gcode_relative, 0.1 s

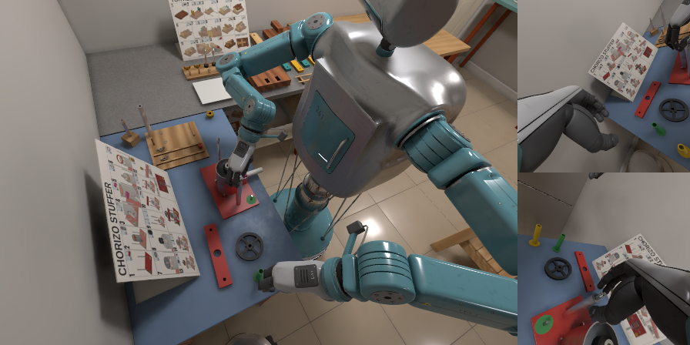R 407 -4 191, 1 2 -100, 84 55 2, 34, tips 15 22 124, 24 71 125, 7 71 125. L 449 330 301, 0 0 -100, -90 43 0, 35, tips 15 -22 124, 21 -72 125, 4 -72 125. Base. Camera 583 363 840, -31 -46 -83, -90 42 10

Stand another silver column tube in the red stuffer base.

T1 G91 G1 X7.5 Y-15.0 Z8.2 A0.1 B0.0 C-1.0 S33.7
T2 G91 G1 X0.0 Y0.0 Z0.0 A0.0 B0.0 C0.0 S35.0
